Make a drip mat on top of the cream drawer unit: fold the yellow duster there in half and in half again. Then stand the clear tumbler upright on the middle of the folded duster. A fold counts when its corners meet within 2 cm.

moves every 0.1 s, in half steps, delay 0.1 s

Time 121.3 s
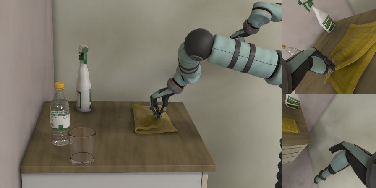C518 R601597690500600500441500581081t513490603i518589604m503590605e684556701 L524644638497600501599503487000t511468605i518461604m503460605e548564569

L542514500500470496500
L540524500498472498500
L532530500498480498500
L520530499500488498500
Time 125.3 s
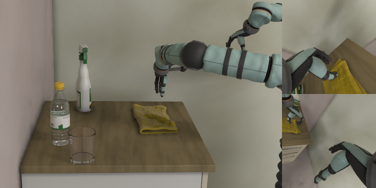C518 R601597690500600500441500581081t513490603i518589604m503590605e684556701 L526638684500600500513500401036t513485604i518436605m503436605e549581593

L497518526500508502500
hold
hold
hold
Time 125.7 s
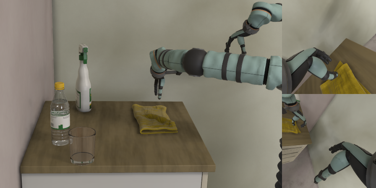C518 R601597691500600500441500581081t513490603i518589604m503590605e684556701 L525642689500600500507500400036t513485604i518436605m503436605e550584597

hold
L502524500
L502552500
L504554500
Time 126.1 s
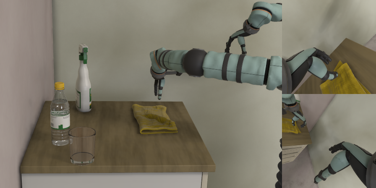C518 R601597690500600500441500581081t513490603i518589604m503590605e684556701 L525644688500600500507500400036t513485604i518436605m503436605e550585598

L504542500
L504522498
L504506498
hold
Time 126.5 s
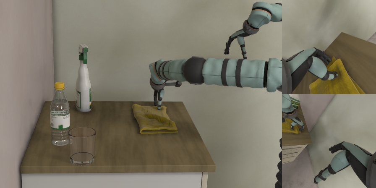C518 R601597690500600500441500581081t513490603i518589604m503590605e684556701 L525654688500600500507500400036t513485604i518436605m503436605e551592599

L504496498
hold
Lt500498500i500502500m500502500
L504496498t500496500i500504500m500505500
L504496496i500504500
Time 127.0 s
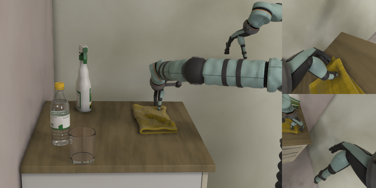C518 R601597690500600500441500581081t513490603i518589604m503590605e684556701 L525654688500600500507500400035t512484604i518437605m503436605e551592599

L504496494t500496500i500504500m500505500
L504496494t500496500i500504500m500505500
L504498494t500496500i500504500m500504500
L504498494t500496500i500504500m500505500
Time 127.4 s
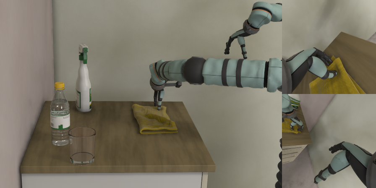C518 R601597690500600500441500581081t513490603i518589604m503590605e684556701 L525654687500600500507500400024t513480604i518442605m503443605e551591598

L504496496t500496500i500504500m500505500
L504496496t500496500i500504500m500505500e500496504
L504496494t500496500i500504500m500505500
L504498494t500495500i500504500m500505500
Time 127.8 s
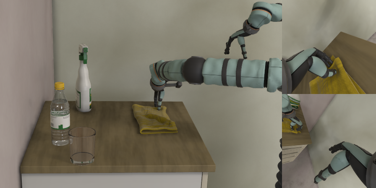C518 R601597690500600500441500581081t513490603i518589604m503590605e684556701 L525654687500600500507500400016t513476605i518447605m503448605e550590597

L504496494t500495500i500505500m500505500
Lt500495500i500505500m500505500
L504498496t500495500i500505500m500505500
L504498498t500494500i500505500m500505500
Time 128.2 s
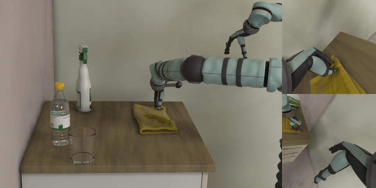C518 R601597690500600500441500581081t513490603i518589604m503590605e684556701 L525654686500600501507501400006t513472605i518451605m503454605e550590596

Lt500493499i500506499m500506499
L504496500t500495499i500507499m500507499
L500482506500498500500t500497499i500507498
L497472512500496500500i500507498m501503499
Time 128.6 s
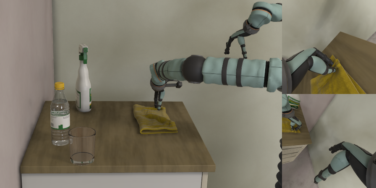C518 R601597690500600500441500581081t513490603i518589604m503590605e684556701 L525654686500600500507500400002t512471606i518455606m503457607e550589596

L495484518500494500500t501487496i499506498m501505497
L495504520500494500500t502474491i498512495m501508495
L497506512500496500500t504465483i497519490m501512493
Lt505463481i497521488m502513492
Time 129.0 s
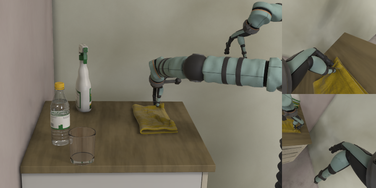C518 R601597690500600500441500581081t513490603i518589604m503590605e684556701 L524652689500600500511500401000t512471606i518457606m503459606e552590600

Li497522488
hold
L506496498
L514496499
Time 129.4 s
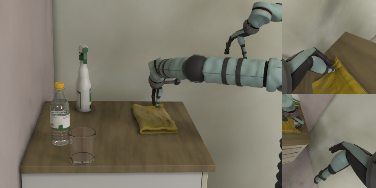C518 R601597690500600500441500581081t513490603i518589604m503590605e684556701 L523652690500600500512500401000t512470605i518457606m502459606e552590601

L520496499
L516496497
hold
hold
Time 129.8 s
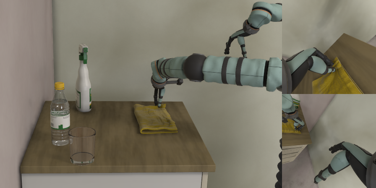C518 R601597690500600500441500581081t513490603i518589604m503590605e684556701 L526652690500600500512500401000t512470605i518457606m502459606e551589600

hold
L504494498t505468484i498519490m502511493
L504490498t502484493i499504498m501499498
L504480498t501504499i500489500m500487500
L502470498t500512499i500484500m500484499
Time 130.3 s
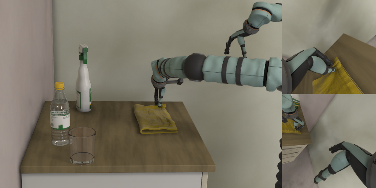C518 R601597690500600500441500581081t513490603i518589604m503590605e684556701 L526651689500600500512500401000t512469605i518455606m503456606e551588599

L498458498t500515500i500483500m501486499
L490452495500498500500t500510500i500491499m501491499
L473454489500496500500t500503500i500498499m500496500
L463464486502494502500
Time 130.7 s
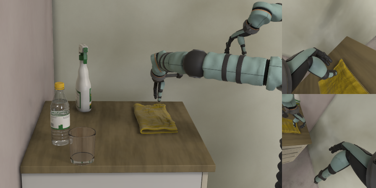C518 R601597690500600500441500581081t513490603i518589604m503590605e684556701 L524644689500600500512500401028t512481604i518439606m504441605e551585598

L463490486502494502500
L471510488500494500500
L486510495
hold
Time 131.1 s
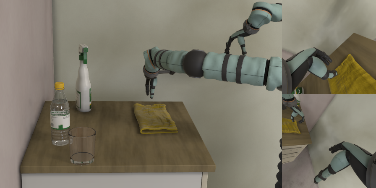C518 R601597690500600500441500581081t513490603i518589604m503590605e684556701 L516641687500600501516501401029t512481604i518440605m503440605e551586598

hold
hold
hold
hold
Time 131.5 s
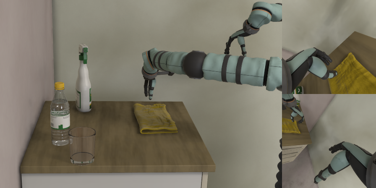C518 R601597690500600500441500581081t513490603i518589604m503590605e684556701 L515642687500600501517501401029t512481604i518440605m503440605e551586599

L524506507t500504500i500496500m500496500e504496504
L547516515e504494504
L549524517e505504510
L543532516502502500500e505514516
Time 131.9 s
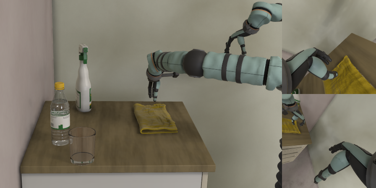C518 R601597690500600500441500581081t513490603i518589604m503590605e684556701 L521645689500600501517501401035t512484604i518437605m503437605e551585599

L527538509
L512536503
L506522500
L504504498
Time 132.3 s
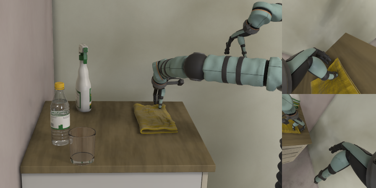C518 R601597690500600500441500581081t513490603i518589604m503590605e684556701 L526654691500600502516502401036t512485604i518436605m503436605e552589600

hold
hold
L504496496t501496500i500502500m500503500
Lt501494500i500504500m500505500
L504496494m500505500
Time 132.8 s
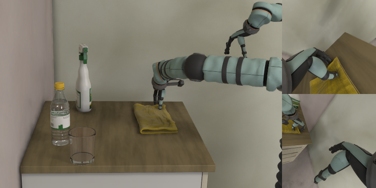C518 R601597690500600500441500581081t513490603i518589604m503590605e684556701 L526654690500600502516502401033t512483604i518437605m503438605e552589600

L504496494t500495500i500504500m500505500
L504496494t500496500i500504500m500505500
L506498494t500496500i500504500m500505500
Lt500496500i500504500m500505500
